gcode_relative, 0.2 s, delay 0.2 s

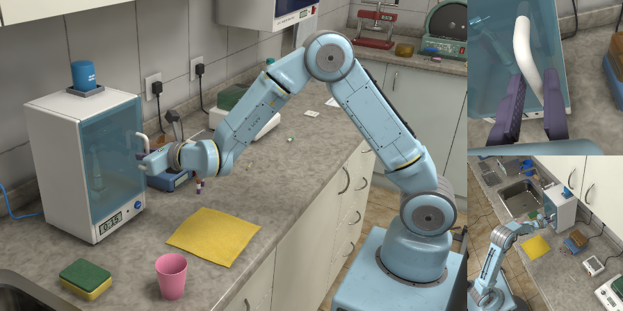R 679 223 195, 98 0 -21, 0 -100 0, 20. Base. Camera -1 979 724, 44 -76 -47, -86 -51 3

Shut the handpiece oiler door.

G91 G1 X-11.6 Y-1.7 Z0.9 A0.0 B0.0 C0.0 S45.1
